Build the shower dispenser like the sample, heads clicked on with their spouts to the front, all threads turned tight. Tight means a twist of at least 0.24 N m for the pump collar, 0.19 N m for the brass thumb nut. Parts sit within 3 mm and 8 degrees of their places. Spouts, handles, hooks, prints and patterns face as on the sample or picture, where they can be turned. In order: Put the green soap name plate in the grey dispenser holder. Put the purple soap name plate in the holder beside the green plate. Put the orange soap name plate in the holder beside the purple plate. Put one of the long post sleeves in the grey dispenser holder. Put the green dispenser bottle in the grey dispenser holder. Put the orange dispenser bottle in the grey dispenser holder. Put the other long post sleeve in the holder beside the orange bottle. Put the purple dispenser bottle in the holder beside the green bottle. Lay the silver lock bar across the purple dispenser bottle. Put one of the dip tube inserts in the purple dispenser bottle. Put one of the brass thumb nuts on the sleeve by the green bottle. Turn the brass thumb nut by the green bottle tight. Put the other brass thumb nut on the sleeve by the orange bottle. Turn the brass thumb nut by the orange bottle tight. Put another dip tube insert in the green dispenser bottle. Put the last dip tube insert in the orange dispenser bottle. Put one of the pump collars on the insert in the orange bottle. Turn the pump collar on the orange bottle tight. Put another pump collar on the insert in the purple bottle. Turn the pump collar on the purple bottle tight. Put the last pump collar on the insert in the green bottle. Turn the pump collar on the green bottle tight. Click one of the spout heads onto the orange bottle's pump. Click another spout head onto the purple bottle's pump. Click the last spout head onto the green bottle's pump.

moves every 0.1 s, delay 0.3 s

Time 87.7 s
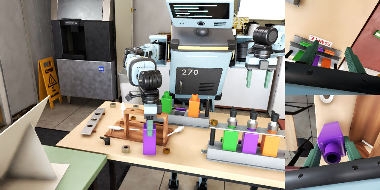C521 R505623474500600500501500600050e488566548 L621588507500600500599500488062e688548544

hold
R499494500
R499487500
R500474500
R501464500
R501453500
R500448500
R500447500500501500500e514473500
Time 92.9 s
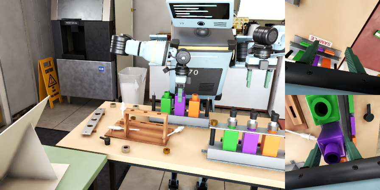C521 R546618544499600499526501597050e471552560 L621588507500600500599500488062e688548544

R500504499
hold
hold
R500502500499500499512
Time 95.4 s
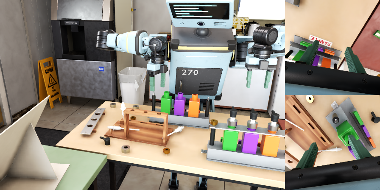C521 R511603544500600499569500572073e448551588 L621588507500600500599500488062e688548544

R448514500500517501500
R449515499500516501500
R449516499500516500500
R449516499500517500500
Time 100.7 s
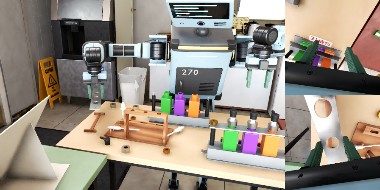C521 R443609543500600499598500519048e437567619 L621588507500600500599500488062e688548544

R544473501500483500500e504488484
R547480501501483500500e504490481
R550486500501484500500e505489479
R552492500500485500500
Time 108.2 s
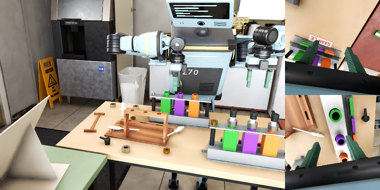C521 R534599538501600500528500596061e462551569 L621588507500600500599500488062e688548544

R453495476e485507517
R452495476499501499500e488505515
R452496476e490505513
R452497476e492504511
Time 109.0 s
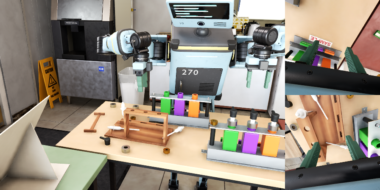C521 R493593518504600499530500596061e450555582 L621588507500600500599500488062e688548544

R477512488
R489512494
R497509498
R500505499
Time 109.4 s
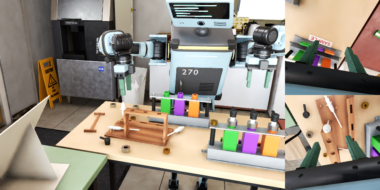C521 R478596510506600498531500595061e450558582 L621588507500600500599500488062e688548544

hold
hold
hold
R500500500500500500478
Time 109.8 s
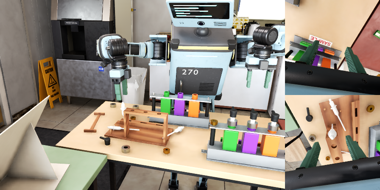C521 R476599509506600498531500595061e450559582 L621588507500600500599500488062e688548544

hold
hold
hold
R500502500
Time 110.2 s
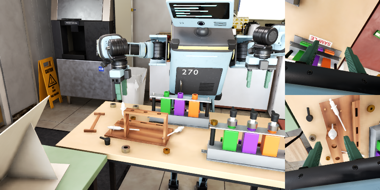C521 R476599509505600498531500595039e450559582 L621588507500600500599500488062e688548544

R501506500
R501511500
R501517500499500499500
R501520500
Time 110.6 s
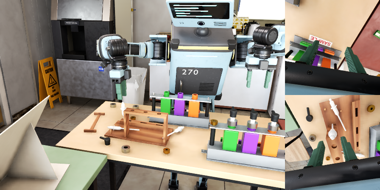C521 R476600509506600498531500595039e450559582 L621588507500600500599500488062e688548544

R501518500
R501513500
R500509500
R500506500
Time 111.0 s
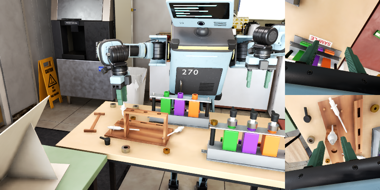C521 R476608509506600497531501595039e449562583 L621588507500600500599500488062e688548544

hold
hold
hold
R500499500500500500462
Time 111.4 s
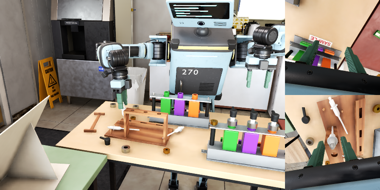C521 R477611509506600497531501595039e448563583 L621588507500600500599500488062e688548544

hold
hold
hold
hold
hold
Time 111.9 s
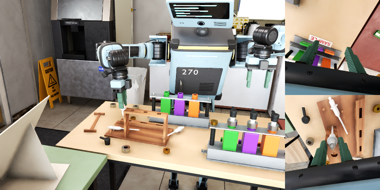C521 R477611509506600497531501595015e448563583 L621588507500600500599500488062e688548544

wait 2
R497499503
R494496506
R494483506
R497469503e500487501
R499458501e504481498
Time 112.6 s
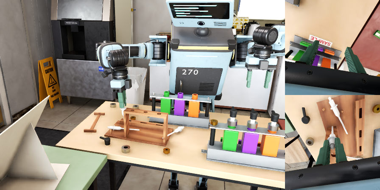C521 R476610509506600497531501595013e448563584 L621588507500600500599500488062e688548544

R500452500
R500449500
R501448501
R507457504501499501500
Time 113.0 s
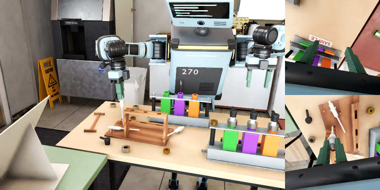C521 R474596511506600497531501595013e449557584 L621589507500600500599500488062e688548544

R514465506e508481496
R527478512
R538488518500500501500
R544493521
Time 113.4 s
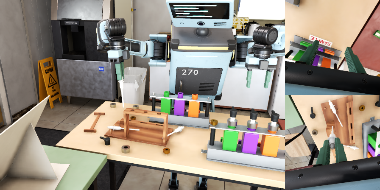C521 R476576512506600498530501595013e452549581 L621588507500600500599500488062e688548544

R546494521501499501500
R546495522
R546495522501499501500e509489493
R547494522e512485492
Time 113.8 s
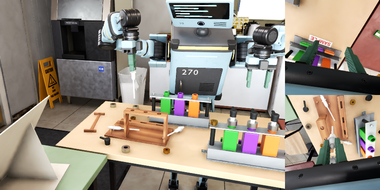C521 R493570520504600497530501595013e454546580 L621588507500600500599500488062e688548544

R547494522501499500500
R546495522501499500500
R547494522501499501500
R546494522
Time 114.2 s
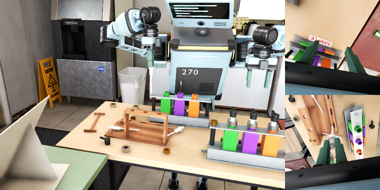C521 R513568529502600498529501596013e459541577 L621588507500600500599500488062e688548544

R545495521500499501500e524482487
R539499519
R533504515 L500500500
R521512510501500500500
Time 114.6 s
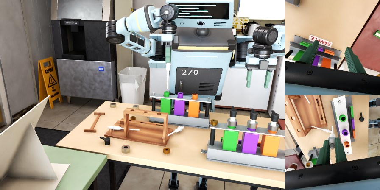C521 R533566539500600499527501596013e468534570 L621588507500600500599500488062e688548544

R511519505
R504517502
R500511500
R500505500
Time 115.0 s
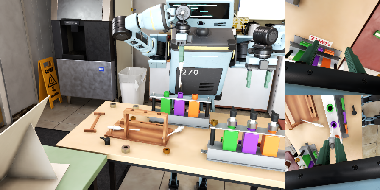C521 R545569544499600499527501596013e474533566 L621588507500600500599500488062e688548544

hold
R500500500
hold
hold
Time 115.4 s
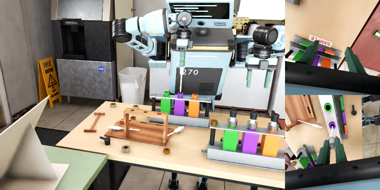C521 R545573544499600500527501596013e473534565 L621588507500600500599500488062e688548544

hold
R499503500499499499500
R499507500499499498500
R499511500
R499513500e497503501
R500518500
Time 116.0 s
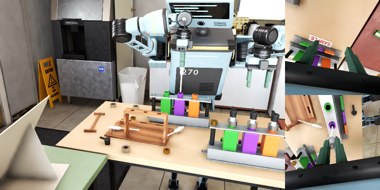C521 R545574544500600499526501597013e472536566 L621588507500600500599500488062e688548544

R500523500
R500528500
R500530500
R500528500
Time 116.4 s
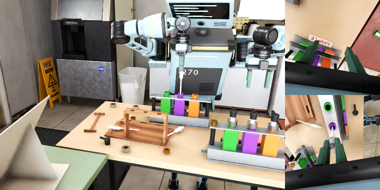C521 R545581544501600499526501597013e471539565 L621588507500600500599500488062e688548544

R500525500
R500519500e500506498
R500513500
R500509500
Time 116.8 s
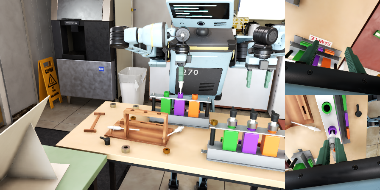C521 R545593544501600499526501597013e470545563 L621588507500600500599500488062e688548544

R500508500
R500506500
R499505500
R499504500
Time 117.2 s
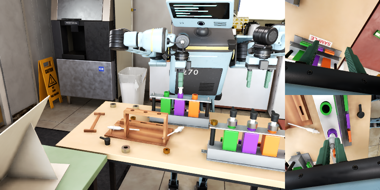C521 R545599544501600499526501597013e470546563 L621588507500600500599500488062e688548544

hold
R500500500
hold
hold
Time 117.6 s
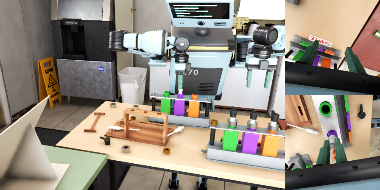C521 R545601544501600499526501597013e469547563 L621588507500600500599500488062e688548544

R500503500
R500506500
R500508500
R500509500
R500508500
R500505500
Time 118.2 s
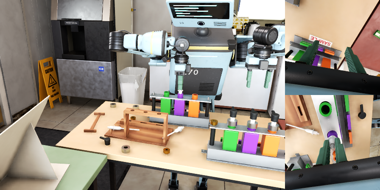C521 R545603544501600499526501597013e469548562 L621588507500600500599500488062e688548544

R500502500
hold
hold
R499501500500500500514
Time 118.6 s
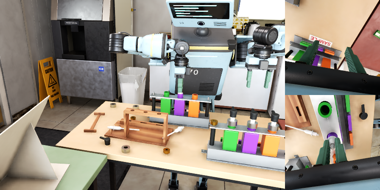C521 R545605544501600499526501597013e469550562 L621588507500600500599500488062e688548544

hold
R500501500
hold
hold
hold
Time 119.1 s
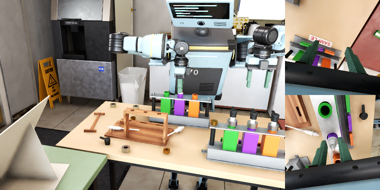C521 R545606544501600499526501597027e469550562 L621588507500600500599500488062e688548544

R500494500500500500525
R500487500500499500500
R498480500500497500500
R495476501500494500500
R484481502500487500500e488493513
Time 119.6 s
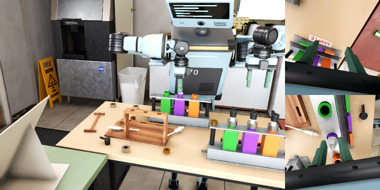C521 R545604544501600499526501597037e469549562 L621588507500600500599500488062e688548544

R471489503500479501500
R458498504500474501500
R450504505500471500500
R447508505500470500500
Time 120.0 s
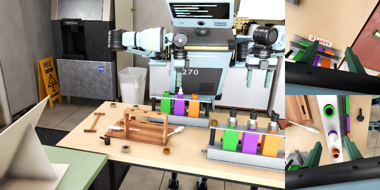C521 R540595545501600499511501599052e464547568 L621588507500600500599500488062e688548544

R446510505500470501500e467517543
R448514505500470501500
R449518505499469501500
R452526505499468501500
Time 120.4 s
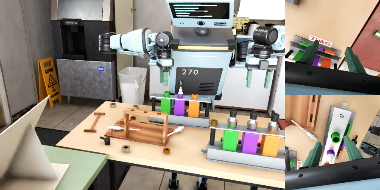C521 R519597547501600499469501595052e449555584 L621588507500600500599500488062e688548544

R457532504500468501500
R465538503500469501500
R473542502500471501500
R482542502500475501500
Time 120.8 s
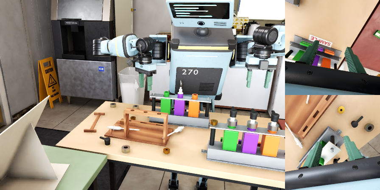C521 R497607549501600499430501571052e440564602 L621588507500600500599500488062e688548544

R489539501500480501500
R494532501499485500500
R497525500499489500500
R499518500500493500500
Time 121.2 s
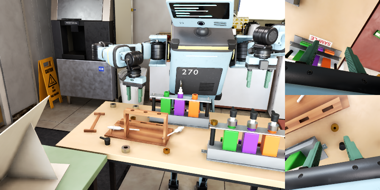C521 R487624550500600500408500538052e438570609 L621588507500600500599500488062e688548544

R500512500500497500500
R501506500500499500500
hold
hold
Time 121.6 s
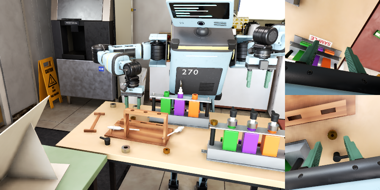C521 R486635550500600500403500524052e438572610 L621588507500600500599500488062e688548544

hold
R500503500
R500508500
R500515500e500500498
R500519500
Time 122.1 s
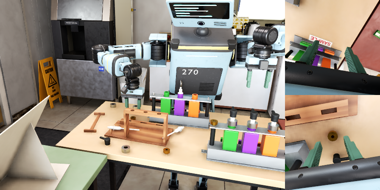C521 R486635550500600500403500524052e438572610 L621588507500600500599500488062e688548544

R500518499
R500516500
R500511500
R500507500
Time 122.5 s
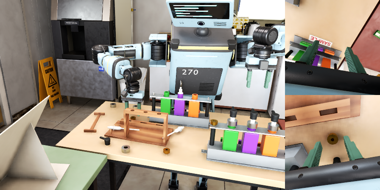C521 R486642550500600500403500524052e438573608 L621588507500600500599500488062e688548544

R500504500
hold
hold
hold
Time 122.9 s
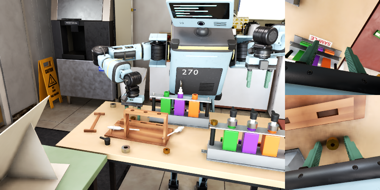C521 R486646550500600500403500524052e438574608 L621588507500600500599500488062e688548544

R500500500500500500471
hold
hold
hold
hold
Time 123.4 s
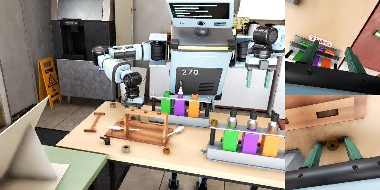C521 R486647550500600500403500524039e438574608 L621588507500600500599500488062e688548544

hold
R500500500500500500495
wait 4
R500495500500499500500
R500488500500498500500
R500479500500494500500
R501471500500490500500
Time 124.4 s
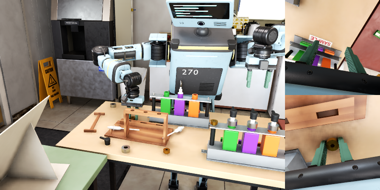C521 R486646550500600500403500524027e438574608 L621588507500600500599500488062e688548544

R503462500500485500500
R506455501500481500500
R510452501500478500500
R515452502501475500500e502486489
